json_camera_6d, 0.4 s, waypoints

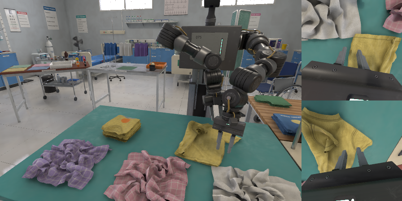R 336 87 854, 17 97 17, 98 -15 -10, 30. L 298 194 686, -13 98 18, -83 -21 52, 32. Base. Camera 1277, 0 -93 -37
{"right": {"position": [0.336, 0.087, 0.854], "rotation": [0.075, -0.185, 0.980, 0.983, -0.153, -0.104], "gripper": 0.030}, "left": {"position": [0.298, 0.194, 0.686], "rotation": [-0.539, 0.079, -0.839, -0.832, -0.205, 0.515], "gripper": 0.032}, "base": [0.000, 0.000, 0.000]}

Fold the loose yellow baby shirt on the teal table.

{"right": {"position": [0.399, 0.115, 0.840], "rotation": [-0.401, -0.019, 0.916, 0.892, -0.237, 0.386], "gripper": 0.030}, "left": {"position": [0.290, 0.208, 0.690], "rotation": [-0.537, 0.079, -0.840, -0.834, -0.204, 0.513], "gripper": 0.032}, "base": [0.000, 0.000, 0.000]}
